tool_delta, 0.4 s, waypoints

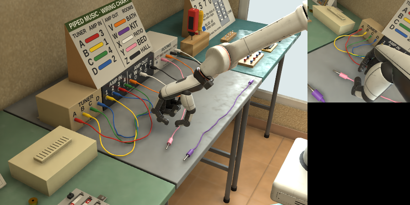R 66 757 1086, -7 99 -14, -95 -2 31, 7, tips 24 46 155, 25 88 157, 9 62 105, -14 57 94, -30 56 85. Base. Camera 800, 0 52 85, 100 0 0

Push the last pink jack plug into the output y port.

R512497512501502495499t500499500i500500500m500500500r500500500l500500500
